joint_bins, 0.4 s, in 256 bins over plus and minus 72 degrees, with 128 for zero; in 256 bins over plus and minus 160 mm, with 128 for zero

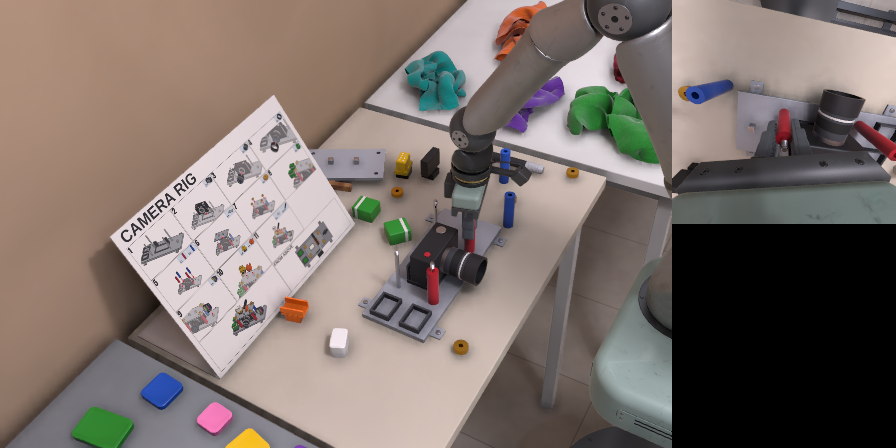R joints -9 21 -11 127 8 32 -24, 435 -6 68, 1 1 -100, -27 96 0, 20. Torso joints 486. Base. Camera -24 941 1063, 47 -57 -68, -83 -55 -10

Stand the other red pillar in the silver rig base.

128 128 128 128 128 128 128 80 128 128 128 128
